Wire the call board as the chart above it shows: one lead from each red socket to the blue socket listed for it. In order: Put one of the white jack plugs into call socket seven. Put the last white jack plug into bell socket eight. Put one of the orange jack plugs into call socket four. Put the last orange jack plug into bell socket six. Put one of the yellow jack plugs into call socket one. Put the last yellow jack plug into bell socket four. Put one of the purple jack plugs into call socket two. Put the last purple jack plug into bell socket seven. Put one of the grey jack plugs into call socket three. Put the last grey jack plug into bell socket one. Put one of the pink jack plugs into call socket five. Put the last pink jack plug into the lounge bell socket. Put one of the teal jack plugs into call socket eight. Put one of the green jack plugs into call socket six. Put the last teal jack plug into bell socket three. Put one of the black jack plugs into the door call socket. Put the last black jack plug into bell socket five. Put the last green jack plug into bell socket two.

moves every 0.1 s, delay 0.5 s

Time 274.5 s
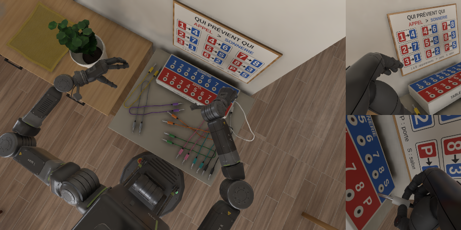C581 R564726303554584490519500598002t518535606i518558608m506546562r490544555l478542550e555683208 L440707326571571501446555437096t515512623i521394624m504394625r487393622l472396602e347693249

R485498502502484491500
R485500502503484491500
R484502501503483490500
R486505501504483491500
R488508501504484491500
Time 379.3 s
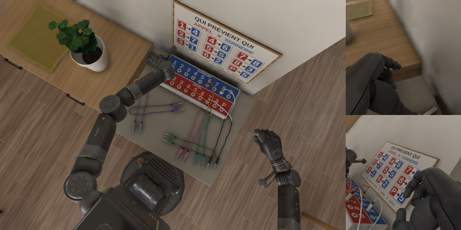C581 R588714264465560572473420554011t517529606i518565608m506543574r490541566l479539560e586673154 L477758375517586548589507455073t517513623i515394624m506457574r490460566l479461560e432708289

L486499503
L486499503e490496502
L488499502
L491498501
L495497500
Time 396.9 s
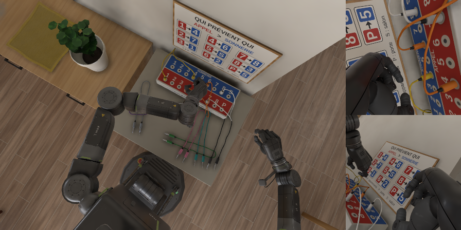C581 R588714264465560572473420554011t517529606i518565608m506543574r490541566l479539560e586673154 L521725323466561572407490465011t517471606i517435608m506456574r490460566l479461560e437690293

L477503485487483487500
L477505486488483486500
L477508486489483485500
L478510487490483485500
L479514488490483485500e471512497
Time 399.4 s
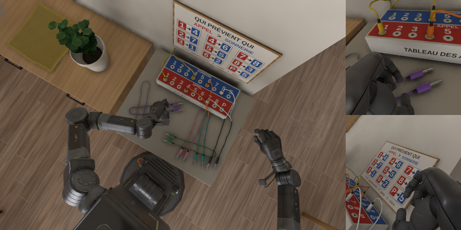C581 R588714264465560572473420554011t517529606i518565608m506543574r490541566l479539560e586673154 L493754296550586503506500400011t517471606i517435608m506456574r490460566l479461560e391720278

L507511497
L503508490
L502504483
L501505480
L500506482
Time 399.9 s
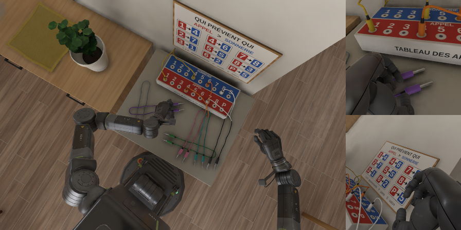C581 R588714264465560572473420554011t517529606i518565608m506543574r490541566l479539560e586673154 L500759297550587503508499400011t517471606i517435608m506456574r490460566l479461560e399724277

L500506491
L499504500
L499504503
Lt500500501
Lt500496501i501504501
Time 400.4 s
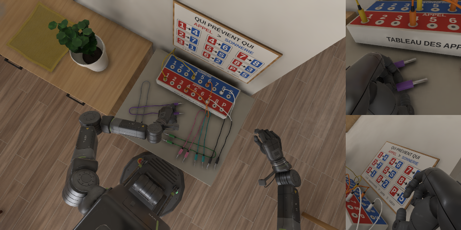C581 R588714264465560572473420554011t517529606i518565608m506543574r490541566l479539560e586673154 L503763291550587505508500400011t517471606i517435608m506456574r490460566l479461560e403729275

hold
Lt500496500i501505500
Lt499497500i500505500
Li499500500
hold
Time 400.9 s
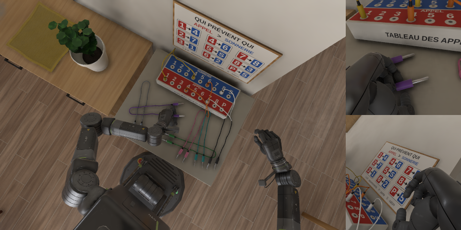C581 R588714264465560572473420554011t517529606i518565608m506543574r490541566l479539560e586673154 L503764289550586505508501400011t518471606i518435607m506456574r490460566l479461559e403730274

Lt500493496i501509495m500500499r500499498l500500499
Lt502484491i504518490m500500497r500500497l500500497
Lt503477485i506523484m500500497r500500497l501500497
L498503500499500500500i505522485m500500497r500500497
Lm500500497r500500497l501499498
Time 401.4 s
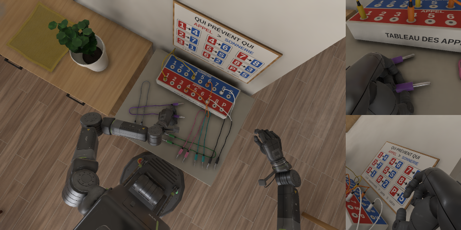C581 R588714264465560572473420554011t517529606i518565608m506543574r490541566l479539560e586673154 L503764289550586505508501400004t518467606i518440608m506456574r490460566l479461559e403730274

Lt502478486m500500497r500500497l501499498
Lt502478486i505522486m500500497r500500497l500500498
Lm500500497r500500497l500500498
hold
L499500499500501502500t502477485i505523485m500500497r500499498l500499498
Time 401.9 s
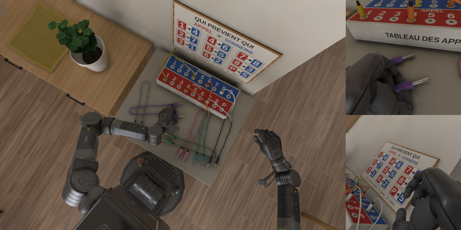C581 R588714264465560572473420554011t517529606i518565608m506543574r490541566l479539560e586673154 L503764290550587504508500400000t519465605i519443606m507456571r490460563l479461557e403730274

L499496500499504505500e503492508
L500489502499507507500
L500483505500509509500t502478486i505522485m500499498r500499498l500499498
L500479505501511511500t501482489i504519488
L500478505501513513500t501487492i503515491m500499498r500499498l500499498
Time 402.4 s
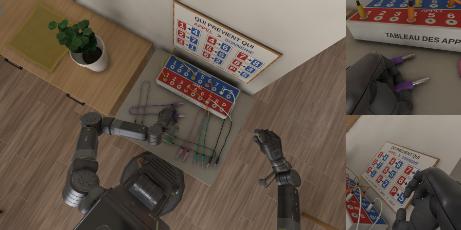C581 R588714264465560572473420554011t517529606i518565608m506543574r490541566l479539560e586673154 L503764290550586504508500400000t519464605i519443606m507456566r490460559l479460554e403730274

L501477506501513514500t500490495i502512494r499499499
L501478508502513514500r499498499
L501479509503513513500t501489494
L500479509504513513500
L500479509504513513500
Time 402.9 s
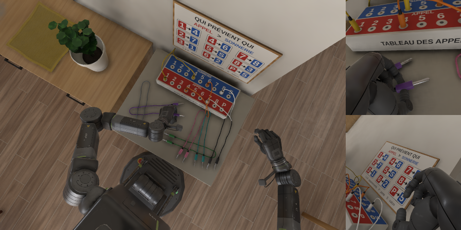C581 R588714264465560572473420554011t517529606i518565608m506543574r490541566l479539560e586673154 L503760291539592499497500400000t519464606i518443608m507456563r490459557l478459551e406724279

L500480510505513513500
L500481510506513512500e510480509
L499482511506513512500
L499483512506513511500
L499484513507512511500
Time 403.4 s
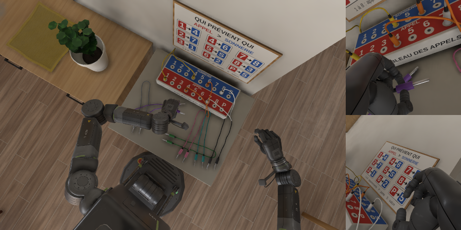C581 R588714264465560572473420554011t517529606i518565608m506543574r490541566l479539560e586673154 L502748295511599497471500404002t518465606i518443608m507455562r490457555l478458550e412714286

L499484513508512511500
L499484513509513511500
L498485514509513510500
L498486514509513510500
L497487515510513509500
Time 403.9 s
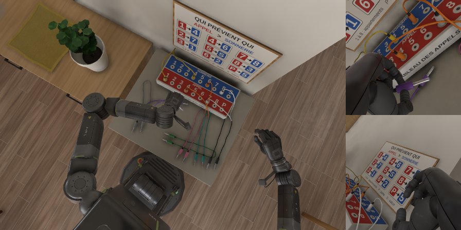C581 R588714264465560572473420554011t517529606i518565608m506543574r490541566l479539560e586673154 L502738302488599507448500414002t519465606i518443608m507455562r490457555l478458550e417705291

L497488516511513508500
L497490516511513508500
L498490516511513508500
L497491517512513507500
L496492517512513506500
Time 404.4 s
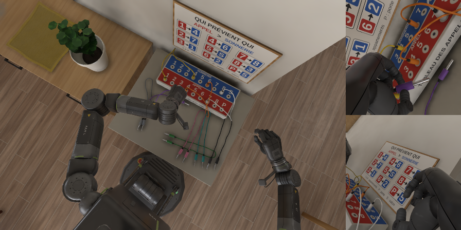C581 R588714264465560572473420554011t517529606i518565608m506543574r490541566l479539560e586673154 L501730310473592526430499429002t519465606i518443608m507455562r490457555l478458550e419697293

L496494517512513506500
L495496519513513506500
L496499519513513505500e484495500
L495503518513513504500
L495507516513513503500
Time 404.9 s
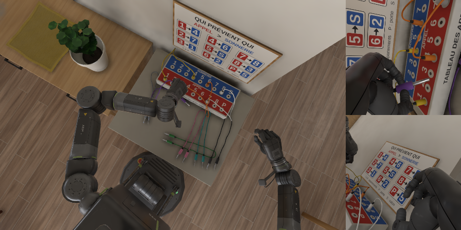C581 R588714264465560572473420554011t517529606i518565608m506543574r490541566l479539560e586673154 L499725320469580552415500448002t519465606i518443608m507455562r490457555l478458550e416693294

L496513512513513503500
L497517507512512502500
L497518502511511501500
L498515500510509501500
L499511499508507501500
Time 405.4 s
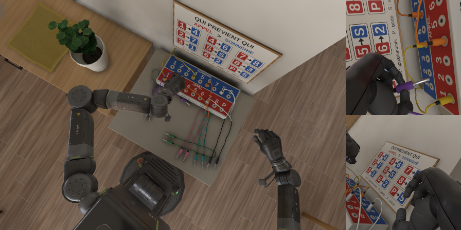C581 R588714264465560572473420554011t517529606i518565608m506543574r490541566l479539560e586673154 L498723331477562575405500470002t519465606i518443608m507455562r490457555l478458550e408691294

L499507499505504500500
hold
L499500499
hold
hold
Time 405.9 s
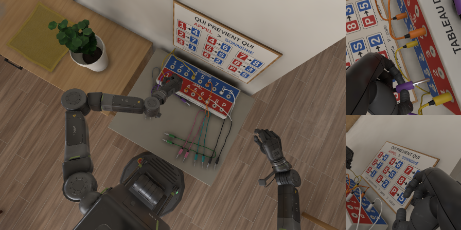C581 R588714264465560572473420554011t517529606i518565608m506543574r490541566l479539560e586673154 L497731335492543590400500491002t519465606i518443608m507455562r490457555l478458550e400695292

hold
hold
L500499499t500489495i502512493m500500501r500500501l500500501
hold
hold
